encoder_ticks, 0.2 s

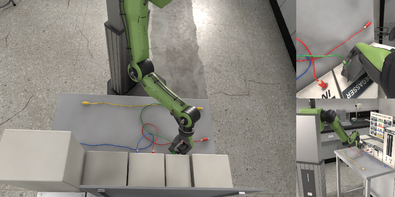R joints 23 19 73 -76 -72, 544 -413 45, -1 -80 -61, 52 51 -68, 2, tips 18 34 106, 18 57 108, 6 45 62, -10 44 55. Torso joints 808. Base. Camera 546 -714 1008, -24 40 -88, 76 65 9
2309,2264,2873,1178,1233,2,18,34,106,18,57,108,6,45,62,-10,44,55,808,0,0,2048

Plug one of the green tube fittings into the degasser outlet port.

2314,2268,2865,1184,1232,0,19,50,97,22,40,96,6,45,62,-10,44,55,808,0,0,2048
